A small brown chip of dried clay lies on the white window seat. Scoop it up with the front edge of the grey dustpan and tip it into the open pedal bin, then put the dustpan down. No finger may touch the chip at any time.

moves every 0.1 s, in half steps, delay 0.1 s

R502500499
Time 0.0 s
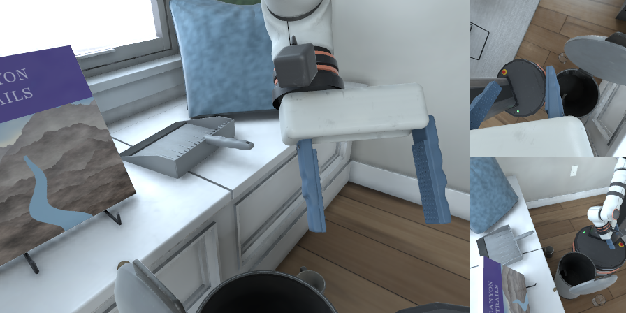C530 R519549303503575434400503498096e565459338

hold
R499498498e507506500
R499498498e514514501
Re520518502
Re520522502
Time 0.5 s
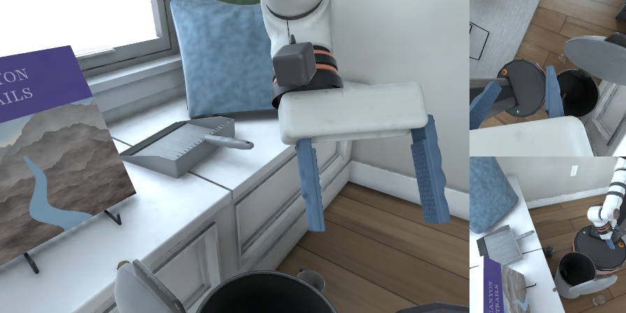C530 R519549303503575434400503498096e567460338

Re523526503
Re525530504
Re525532504
Re525534504
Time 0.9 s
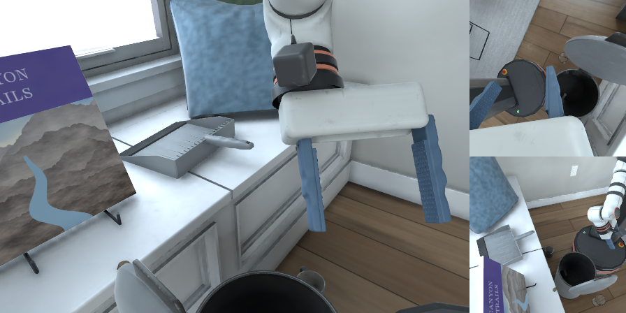C530 R519549303503575434400503498096e572466339

Re525538504
Re525540504
R501498497e523542503
R501498497e522542501
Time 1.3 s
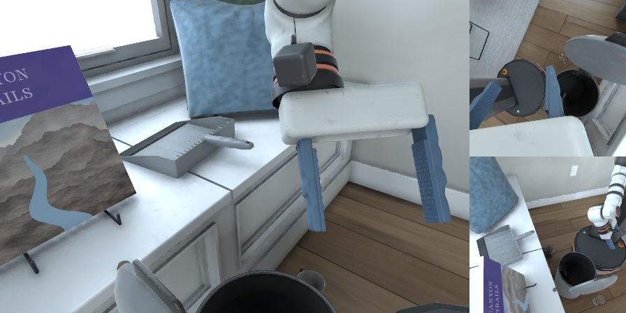C530 R519549303503576435400503498096e577474340

Re520542502
Re517542502
Re514542501
Re513542502
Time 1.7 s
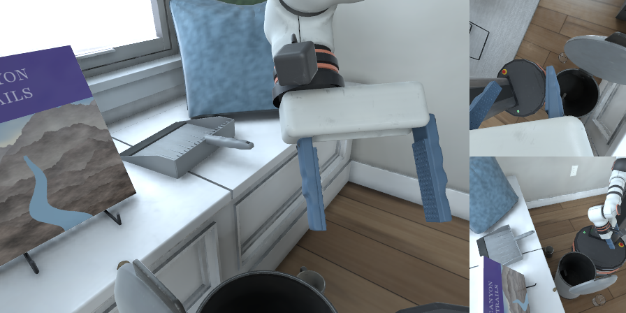C530 R519549303503576435400503498096e582484340

Re512542500
Re510542501
Re507542500
Re507542500
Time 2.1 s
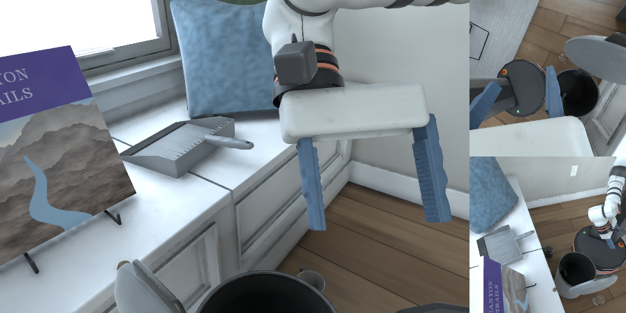C530 R519549303503576435400503498096e584493340

Re504542500
Re504542500
Re502542499
Re500542500
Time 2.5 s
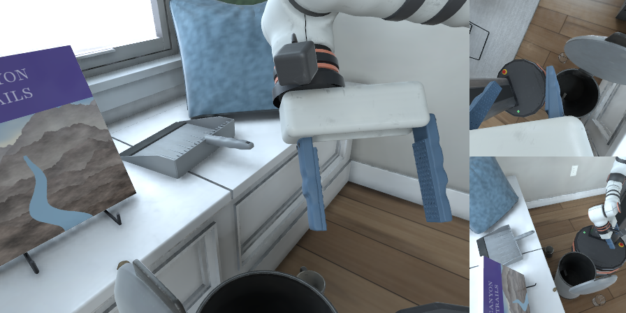C530 R519549303503576435400503498096e586503340

Re500540500
Re500534500
R499502498e497528499
Re497524499
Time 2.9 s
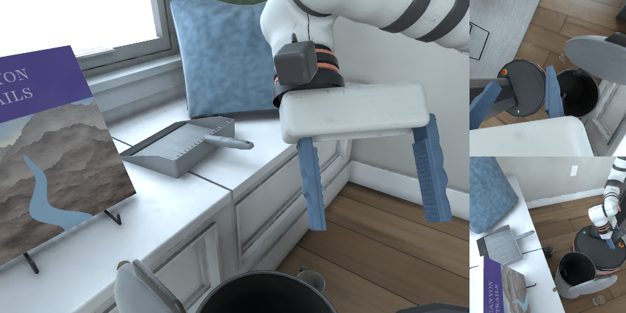C530 R519549303503575434400503498096e586511339

Re498522501
Re498518501
R502502499
Re500510500
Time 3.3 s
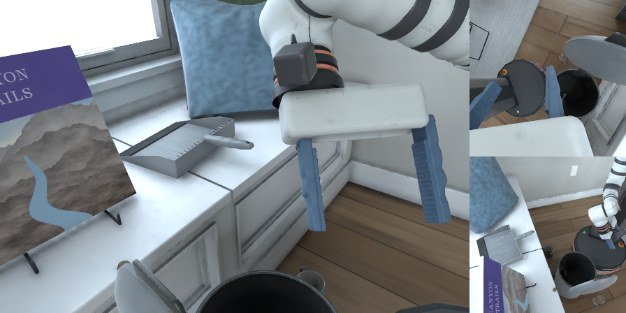C530 R519549303503575434400503498096e585516339

hold
hold
hold
hold
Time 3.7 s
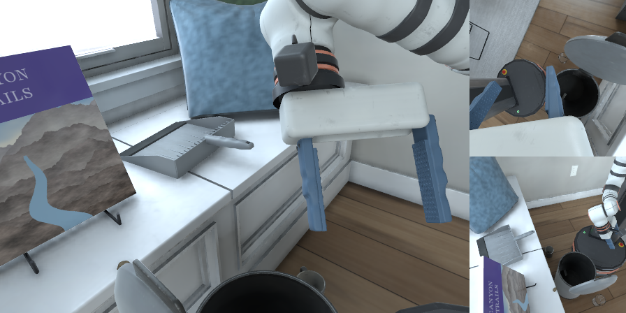C530 R519549303503575434400503498096e585517339

R494498522506494503464
R488494551512488509500
R480492574517482513500
R477490589522480515500
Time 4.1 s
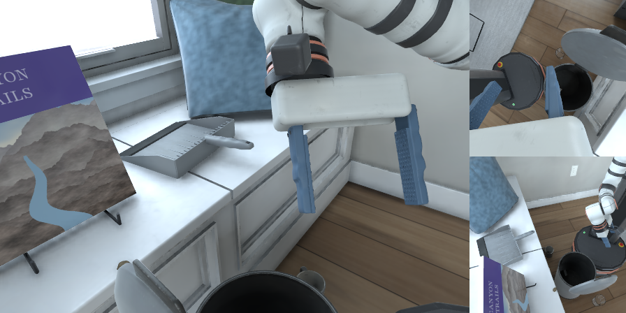C530 R517548311504579439400498492089e583517344

R474488596524478514500
R475488597524478514500
R474488600525478516500
R474486600525476516500
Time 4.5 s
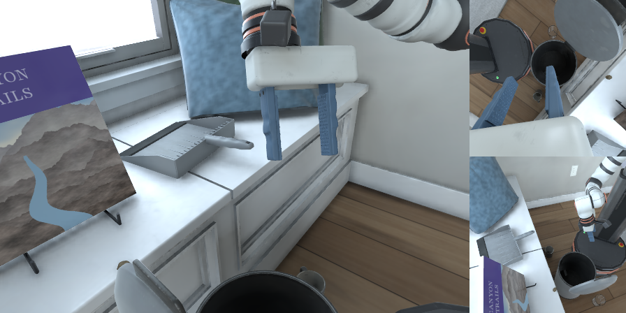C530 R512546333503589455404490474060e576513363

R475486602525476516500
R475486602525478516500
R474484603525478516500
R474482603524478514500
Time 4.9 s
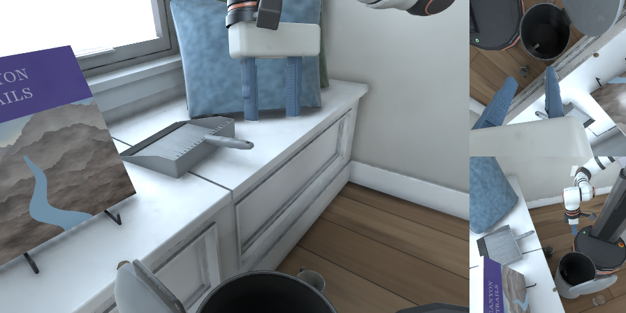C530 R506542356499596473412486454060e573504380

R475482605524478514500
R475482605525476516500
R473480606527476515500
R472480604527478515500
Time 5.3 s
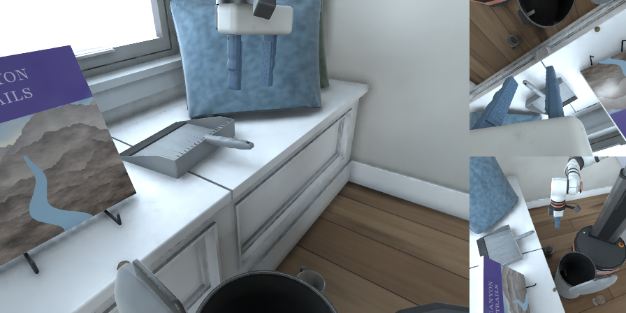C530 R500538379492599489424487436060e572490394

R472480604527478515500
R475480605527478515500
R475480602526478513500
R478480594523480512500
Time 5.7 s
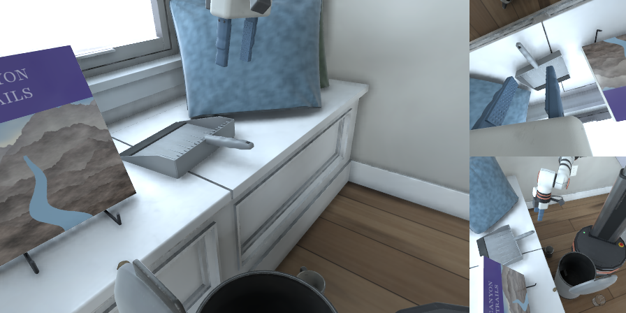C530 R493533403482598506438494422060e572478401

R481482575520484511500
R487488554515488510500
R494494526507494505500
hold
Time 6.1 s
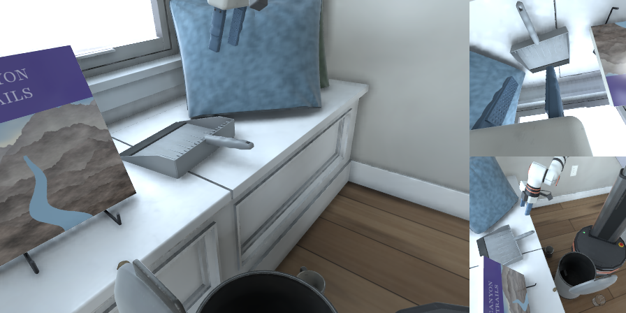C530 R490530418474595515448499415060e572468405

hold
hold
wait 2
R502500496
R504500495
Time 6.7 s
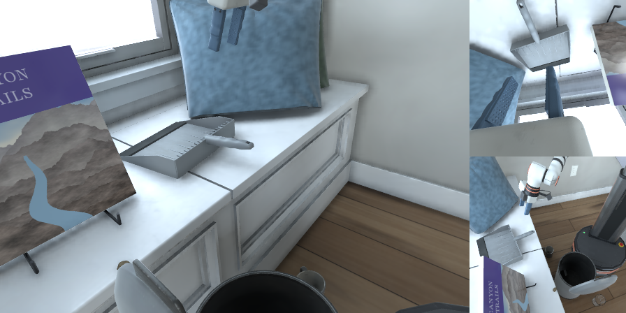C530 R489530418474595516448500415060e572468405

hold
hold
hold
R502500499
R502506499e499514498
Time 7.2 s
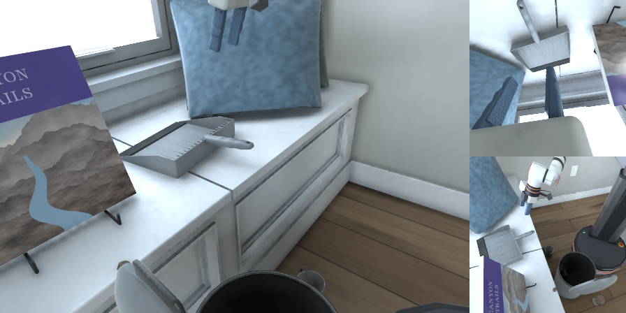C530 R490530417474595516447500415060e572467405

R501516497e499524498
R501526497e500532500
R500536500e501548497
R500546500e500564493
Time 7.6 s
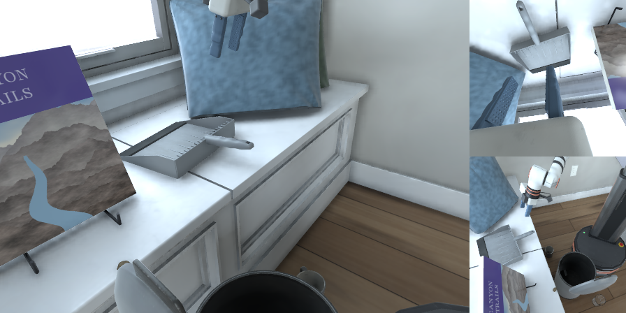C530 R490534417474595516447500415060e572471405

R501548497e500564493
R501538497e501546497
R501532497e500534500
R502534499e500536500
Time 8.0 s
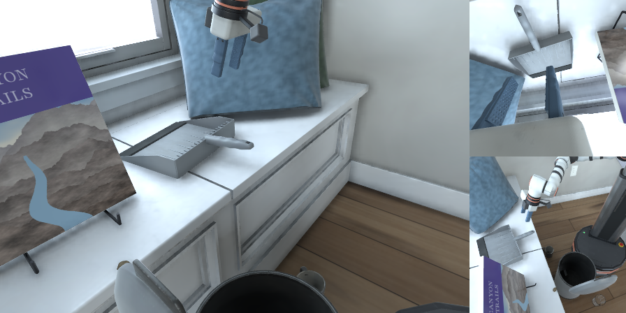C530 R490544417474595516447500415060e572483404

R502536499e500538500
R502538499e500542500
R501536497e500540500
R501536497e500540500
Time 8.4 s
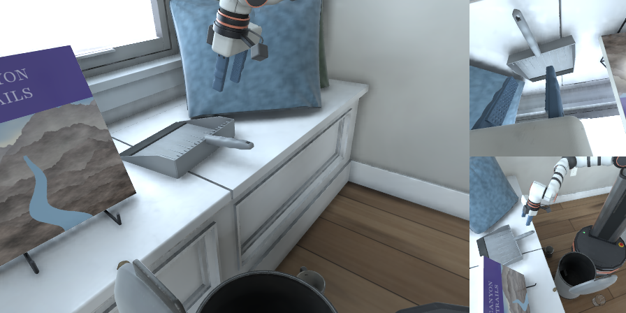C530 R490552418474595516447500415060e572492404

R502534499e500538500
R502534499e500536500
R502534499e500538500
R501532497e500536500
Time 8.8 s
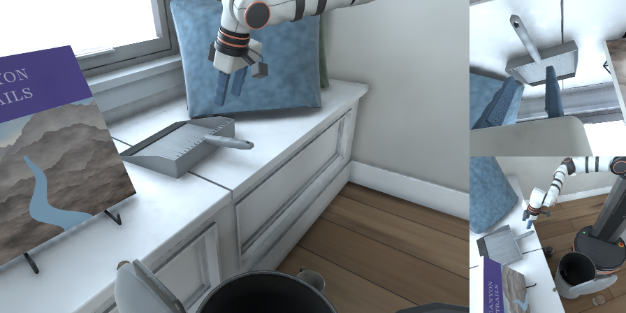C530 R490561417474595516447500415060e572500404

R501532497e500534500
R502534499e500536500
R500532500e500536500
R500534500e500536500
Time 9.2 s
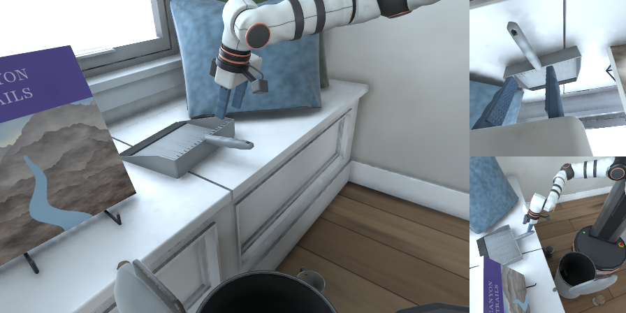C530 R490568417474595516447500415060e572508404

R502532499e500526504
R501522497e498508508
R501508497
hold
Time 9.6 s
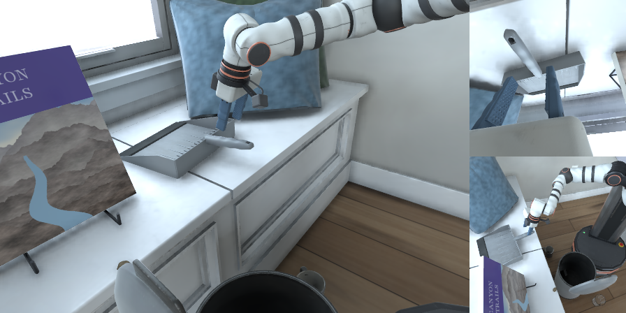C530 R490575417474595516447500415060e572513405

hold
hold
hold
R494508513501500502495
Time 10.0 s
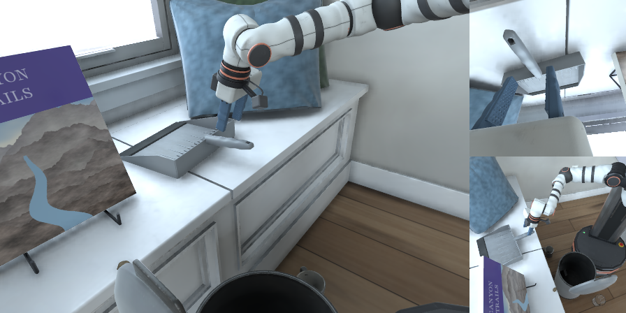C530 R490575417474595516447500415060e572512405

R484516528
R471528542
R464536550
R469534539502500499500
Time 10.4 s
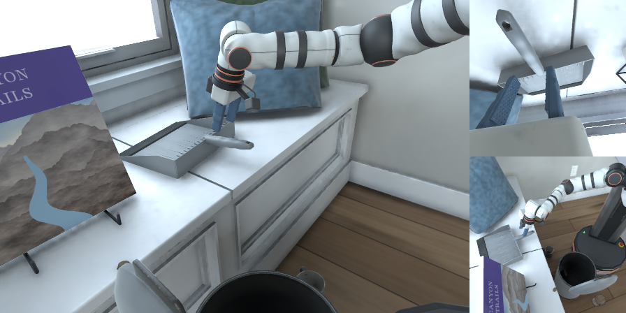C530 R485580425473595515448499415055e567527398

R480522525
R491510512
hold
hold
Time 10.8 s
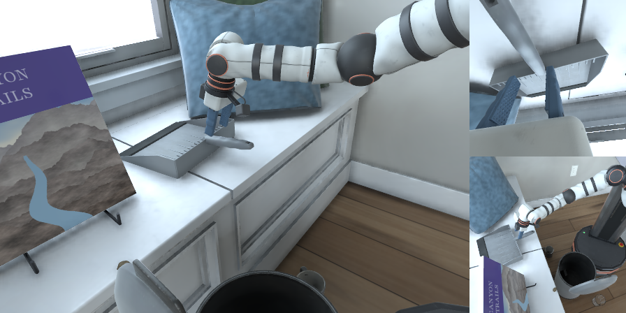C530 R481584430474595516448500415055e556532389

hold
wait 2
R500498500
R501496502
hold
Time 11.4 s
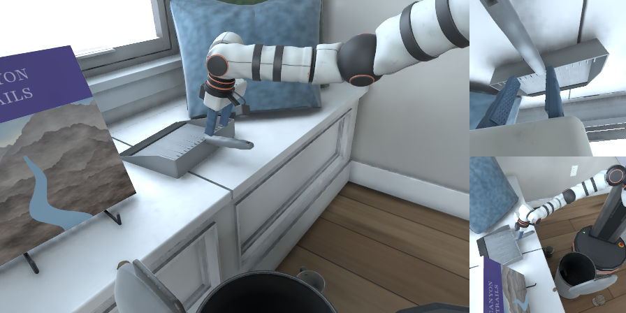C530 R481584430473595517448500415055e556532389

R502498499
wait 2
R501504497
R501516497e496518498
R502532499e497534499
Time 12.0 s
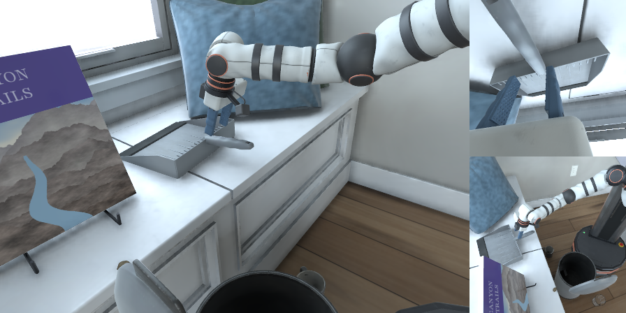C530 R481584430473595516448500415055e556532389

R502544499e496542498
R502546499e495540496
R502538499e496538498
R502524499e500534504
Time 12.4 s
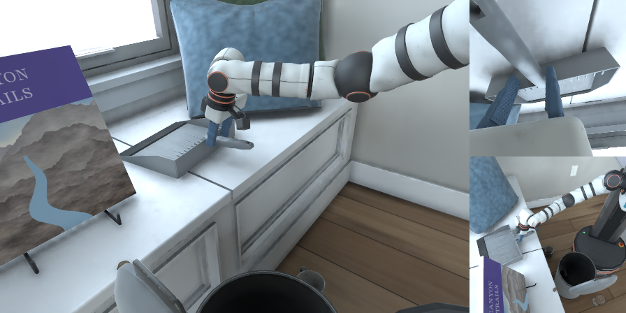C530 R481594431474595516448500415055e555541388

Re500520504
hold
hold
hold
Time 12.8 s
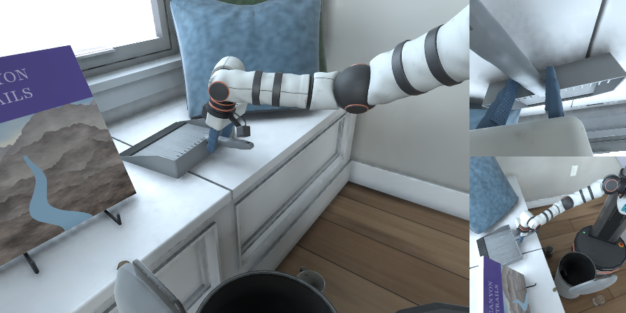C530 R481597431474595517448500415055e556545389

hold
R500504500500500500490
R498506504
R495510507
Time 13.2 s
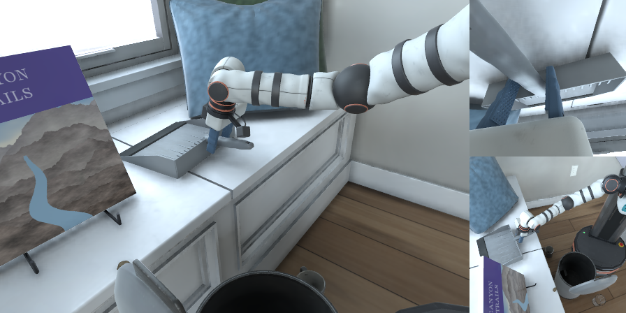C530 R481597431474595516448500415053e555545388

R494510510500500500495
R495508507
R496504505
R498500501
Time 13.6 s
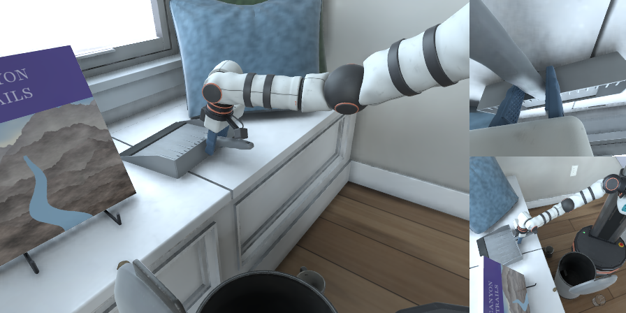C530 R479600433474595516448500415040e551544386

hold
R503498498500500500460
R502498499
hold
